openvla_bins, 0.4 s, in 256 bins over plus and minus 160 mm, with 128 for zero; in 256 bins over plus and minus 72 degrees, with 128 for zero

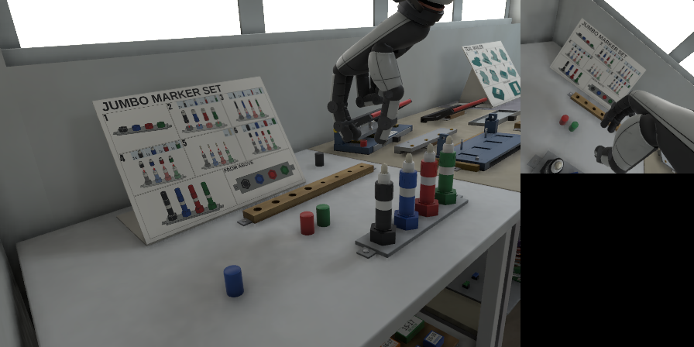R 186 -74 624, 10 95 31, -61 -18 77, 40, tips 22 36 176, 33 97 178, 9 97 178, -14 57 93, -31 55 84. Base. Camera 1167, -10 -94 -32

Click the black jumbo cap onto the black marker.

122 121 213 128 127 128 75 128 128 128 128 128 128 128 128 128 128 128 128 128 128 128 128 128 128
